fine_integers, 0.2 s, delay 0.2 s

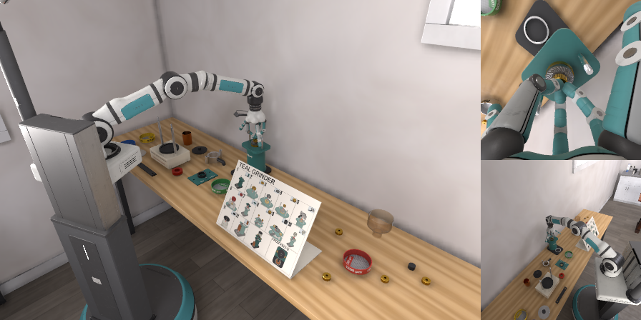R 632 -458 209, 0 0 -100, 75 -67 0, 0, tips 0 -7 144, 107 -34 134, 8 5 144, -5 6 144, -107 -35 134. Base. Camera -813 -1010 983, 79 35 -51, 39 -92 -4
63221,-45762,20880,28663,12844,40,0,0,-691,14401,10654,-3448,13437,768,508,14424,-494,555,14426,-10701,-3490,13397,0,0,0

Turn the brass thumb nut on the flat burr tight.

63064,-45764,20525,30845,6152,-28,631,0,-1202,14692,11308,-3657,12905,601,1047,14677,-619,858,14646,-11318,-3695,12879,-26,-11,-3
